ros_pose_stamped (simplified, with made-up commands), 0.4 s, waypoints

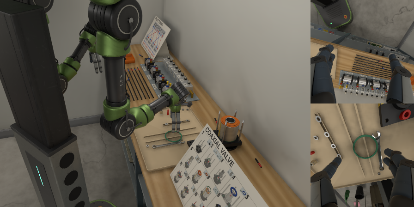R 450 -209 955, 0 0 -100, -73 -68 0, 102, tips 0 -60 146, 12 59 147, -12 59 147. L 414 320 1137, 0 0 -100, 42 91 0, 126, tips 0 75 145, 12 -74 147, -12 -74 147. Base. Camera -461 -785 1780, 66 51 -55, 61 -79 1
right_pose: {position: {x: 0.4504, y: -0.2087, z: 0.9547}, orientation: {x: 0.918, y: -0.398, z: -0.001, w: 0.001}}
right_gripper: {position: 0.1018}
right_thumb: {thumb_x: 0.0000, thumb_y: -0.0599, thumb_z: 0.1459}
right_index: {index_x: 0.0115, index_y: 0.0591, index_z: 0.1470}
right_middle: {middle_x: -0.0115, middle_y: 0.0588, middle_z: 0.1471}
left_pose: {position: {x: 0.4136, y: 0.3203, z: 1.1367}, orientation: {x: 0.216, y: 0.976, z: 0.000, w: 0.001}}
left_gripper: {position: 0.1261}
left_thumb: {thumb_x: 0.0000, thumb_y: 0.0752, thumb_z: 0.1454}
left_index: {index_x: 0.0115, index_y: -0.0741, index_z: 0.1465}
left_middle: {middle_x: -0.0115, middle_y: -0.0741, middle_z: 0.1465}
base: {forward: 0.0000, left: 0.0000, turn_left: 0.000}

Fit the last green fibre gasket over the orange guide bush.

right_pose: {position: {x: 0.4485, y: -0.2062, z: 0.9355}, orientation: {x: 0.902, y: -0.431, z: 0.000, w: 0.002}}
right_gripper: {position: 0.1032}
right_thumb: {thumb_x: 0.0000, thumb_y: -0.0606, thumb_z: 0.1458}
right_index: {index_x: 0.0115, index_y: 0.0599, index_z: 0.1469}
right_middle: {middle_x: -0.0115, middle_y: 0.0597, middle_z: 0.1469}
left_pose: {position: {x: 0.4136, y: 0.3202, z: 1.1367}, orientation: {x: 0.216, y: 0.976, z: 0.000, w: 0.001}}
base: {forward: 0.0000, left: 0.0001, turn_left: 0.000}
